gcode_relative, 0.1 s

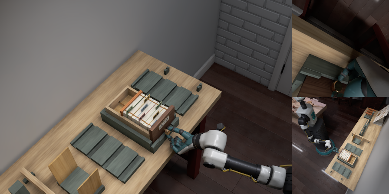R 544 -379 918, 95 -30 0, 8 24 -97, 16, tips 15 25 124, 15 68 125, 7 45 63, -10 41 56, -22 41 51. Base. Camera 305 369 2123, 26 -58 -78, -94 -34 -6

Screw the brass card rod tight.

G91 G1 X-0.3 Y0.3 Z0.2 A-9.8 B3.3 C-0.4 S16.0
M100 (index) 0.0 1.2 0.0
M100 (middle) 0.0 0.0 2.2
M100 (ring) 0.0 -0.5 2.6
M100 (little) 0.0 -0.1 1.1
